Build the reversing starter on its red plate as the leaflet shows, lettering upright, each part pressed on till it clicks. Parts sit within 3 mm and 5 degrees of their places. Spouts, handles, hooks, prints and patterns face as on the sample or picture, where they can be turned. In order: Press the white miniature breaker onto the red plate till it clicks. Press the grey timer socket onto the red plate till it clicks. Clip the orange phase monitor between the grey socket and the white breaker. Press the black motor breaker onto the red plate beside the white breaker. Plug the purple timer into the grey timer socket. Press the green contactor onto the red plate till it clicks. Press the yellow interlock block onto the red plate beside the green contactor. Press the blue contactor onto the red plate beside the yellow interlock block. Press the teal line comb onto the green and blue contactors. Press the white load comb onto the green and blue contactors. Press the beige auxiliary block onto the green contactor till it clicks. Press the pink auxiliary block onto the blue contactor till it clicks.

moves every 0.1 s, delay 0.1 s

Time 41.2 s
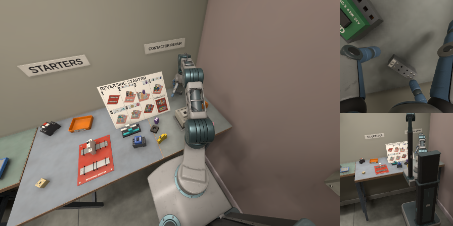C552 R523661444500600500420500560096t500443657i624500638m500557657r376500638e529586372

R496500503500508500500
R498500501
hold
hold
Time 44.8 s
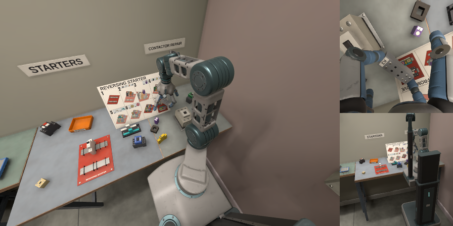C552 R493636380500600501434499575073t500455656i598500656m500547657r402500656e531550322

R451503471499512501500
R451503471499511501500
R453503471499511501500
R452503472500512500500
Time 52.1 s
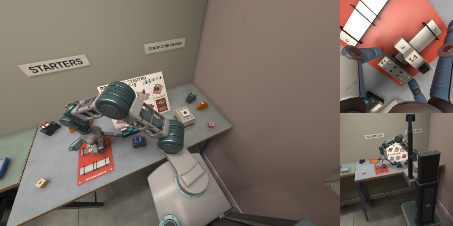C552 R394665320498600500461499592089t500446657i624500639m500554657r376500638e459566312

R500489500500497498500
hold
hold
hold
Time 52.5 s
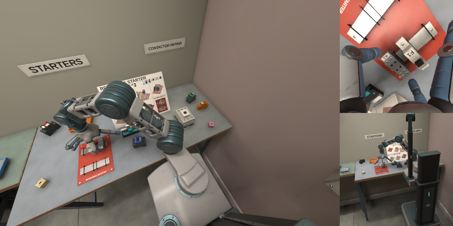C552 R394661320500600500458500591089t500446657i624500639m500554657r376500638e459565312

Rt500512500m500488500
hold
Rt500512500m500488500
Rt500512500m500488500
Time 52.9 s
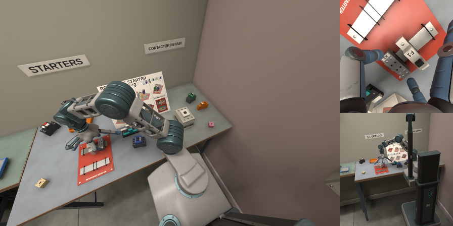C552 R394661320500600500458500591073t500455657i624500639m500546657r376500638e459566312

Rt500504500m500496500
Rt500507498i499500501m500488497r501500501
Rt500504500i501500499m500496500r500500499
Rm500497501
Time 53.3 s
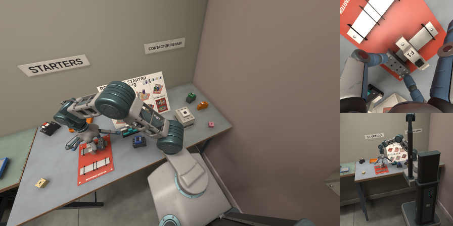C552 R394661320500600500458500591054t500464657i623500639m500536657r376500638e459566312

Rt500505499i499500500m500492498r501500501
Rt500516493i496500503m500474489r503500503
Rt500504499i499500501m500493498r500500501
Rt500494503i502500499m500508504r499500499
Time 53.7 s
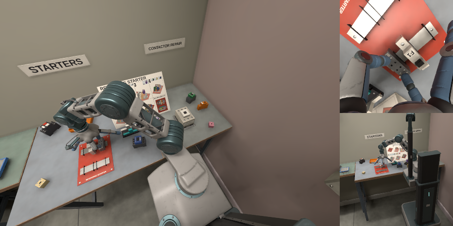C552 R394661320500600500458500591032t500473655i622500639m500524654r377500639e459566312

Rm500515506r498500498
hold
hold
R500502502
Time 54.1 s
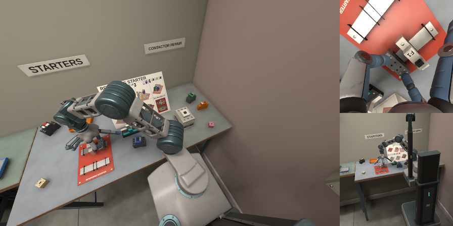C552 R394661320500600500458500591044t500468657i624500638m500531657r376500638e459566312

R500504503
R500506502
R500507500
R501509500
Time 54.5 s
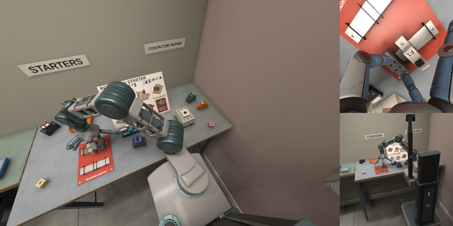C552 R394662321500600500458500591046t500467658i624500638m500532657r376500638e459566312

R500512500m500501501
R500514500
R500516500t500503499m500497499
Rt500507498i497500503m500490497r503500503
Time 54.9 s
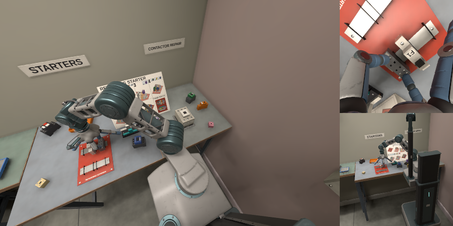C552 R393662321499600500458500591046t500467657i624500638m500532657r376500638e458566313

R500516500t500513496i494500506m500482494r506500505
R500515501t500519493i493500506m500472488r507500506
Rt500521491i492500506m500473485r507500505
R498511505t500491505i505500495m500516507r495500495
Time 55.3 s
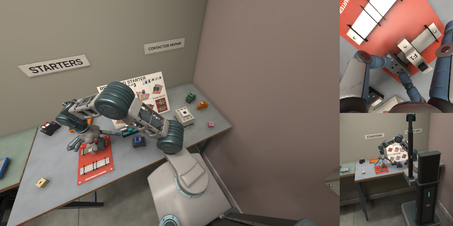C552 R394664320500600499457501590022t500476653i619500643m500516651r381500643e457567313

R500503504t500480510r493500494
R500497502t500475511m500525511
R502495499t500475509m500519507
R502494499t500476506m500518504
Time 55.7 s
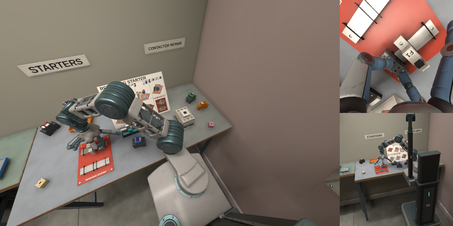C552 R394663321499600499458500591029t500475655i623500639m500523655r377500639e458566312

R502496499t500468501m500521501
R500498500t500473497m500522499
Rt500491497m500516499
Rt500504498
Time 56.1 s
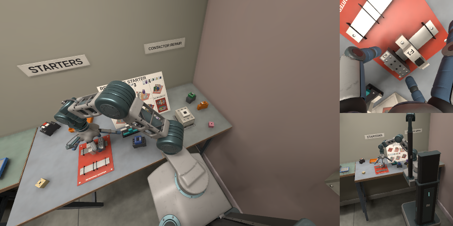C552 R394661321500600500458500591089t500439659i624500638m500547658r376500638e459566312

Rt500508500m500503500
hold
Rt500502500
hold
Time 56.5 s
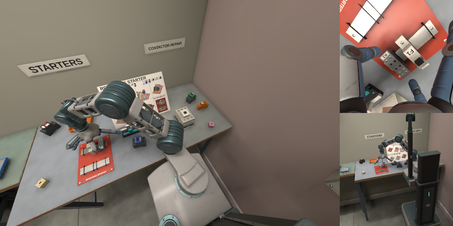C552 R394661321500600500458500591094t500443658i624500638m500555657r376500638e459566312

hold
R501505499
R501510499t500506500m500494500
R501513499t500512500m500488500
R501512499t500512500m500488500
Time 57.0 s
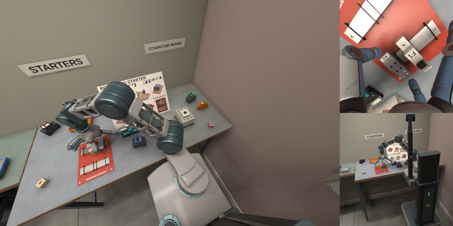C552 R395664321500600500458500591087t500448657i624500638m500553658r376500638e459566312

R501507499t500503499i499500501m500494499r501500501
R500503500t500511497i498500502m500482495r503500503
Rt500522493i496500504m500465488r506500505
Rt500528490i493500506m500457482r507500506
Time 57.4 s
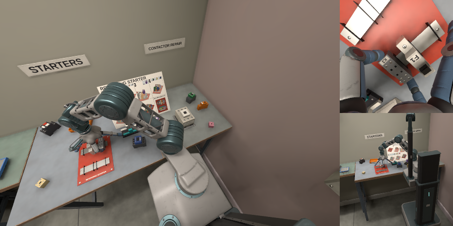C552 R395666320500600500458500591075t500453657i623500639m500547657r378500640e458567312

Ri493500505r507500505
R500499500t500530490i493500505m500455481r507500505
Rt500529490i493500505m500455480r507500505
R500499501i493500505r507500505
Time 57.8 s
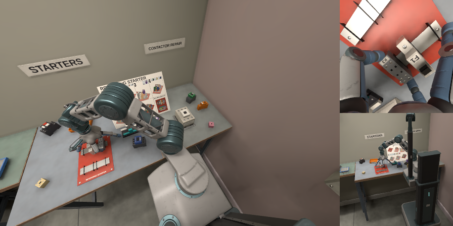C552 R395666320500600500458500591073t500455656i615500645m500547657r386500646e458567312

Ri493500505r507500505
Ri493500504r507500504
Ri493500504r507500504
Rt500522493m500465487r503500502
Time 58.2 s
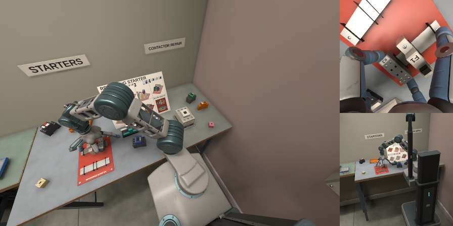C552 R395666320500600500458500591073t500454656i608500650m500546657r393500651e458567312

Rt500508498i501500500m500488497r498500499
R500500500t500499500i504500498m500501500r496500498
R500501500t500497500m500503500
Rt500496500m500505500
Rt500493500i509500494m500507500r491500494
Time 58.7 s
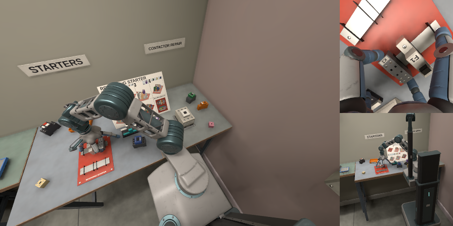C552 R395666320500600500458500591078t500452656i607500651m500549657r393500651e458567312

R500500500t500494501i512500491r489500492
Ri512500491
R500498500t500499501i509500493r493500494
R500492500i506500495r494500495
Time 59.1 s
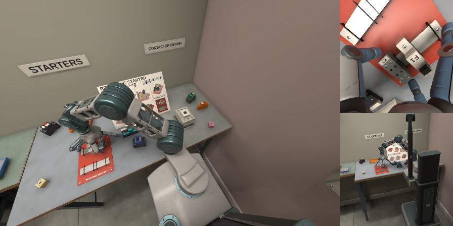C552 R395667320500600500458500591091t500445657i618500643m500555657r384500645e458567312

R501484500t500508500i504500497m500492500r494500494
R504472502500501500500t500512500m500488500
R509463504500503500500t500512500m500488500
R518460508500506500500t500501500m500498500
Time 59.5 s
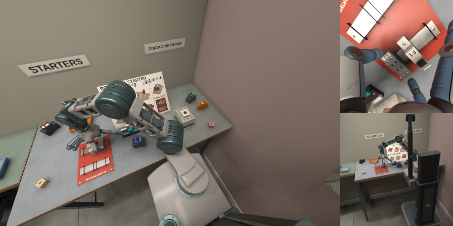C552 R395660321500600500459500591079t500452658i624500638m500549657r377500639e461565312

R526464512500509500500t500510498i498500502m500486497r501500501
R535471517500511500500t500504500i499500500m500495500r500500499e538485509
R541478519499512500500i500500499
R546485521499513500500t500509498i498500502m500487497r502500502
